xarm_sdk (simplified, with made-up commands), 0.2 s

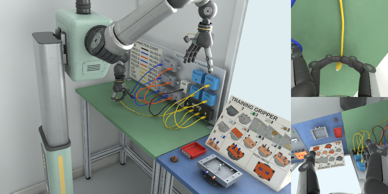R 479 -311 1337, 0 0 -100, 0 100 0, 126, tips 0 -75 145, 23 74 147, 0 74 147, -23 74 147. L 374 309 891, 5 8 -100, -98 -21 -6, 0, tips 0 10 128, 23 -102 130, 0 -3 130, -23 -103 129. Base. Camera -313 -1207 1707, 46 78 -42, 88 -48 6
right.set_servo_cartesian([478.7, -311.4, 1336.9, -180.0, -0.1, 180.0])
right.set_gripper_position(850)
right.move_thumb(0.0, -75.3, 145.1)
right.move_index(23.0, 73.7, 146.7)
right.move_middle(0.0, 73.7, 146.7)
right.move_ring(-23.0, 73.7, 146.7)
left.set_servo_cartesian([373.8, 308.5, 891.4, -176.4, 4.0, -77.7])
left.set_gripper_position(0)
left.move_thumb(0.0, 9.5, 128.3)
left.move_index(23.0, -101.6, 130.0)
left.move_middle(0.0, -2.8, 129.6)
left.move_ring(-23.0, -102.8, 129.0)
base.move(0.0, 0.0, 0.0)

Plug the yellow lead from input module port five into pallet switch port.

right.set_servo_cartesian([478.8, -311.4, 1336.8, -180.0, -0.1, 180.0])
right.move_index(23.0, 73.6, 146.8)
right.move_middle(0.0, 73.6, 146.8)
left.set_servo_cartesian([374.0, 308.4, 891.5, -176.4, 4.0, -77.7])
left.move_thumb(0.0, -6.0, 117.4)
left.move_index(23.0, -105.1, 126.7)
left.move_middle(0.0, 20.3, 110.7)
left.move_ring(-23.0, -103.5, 128.5)
base.move(0.2, 0.0, 0.0)
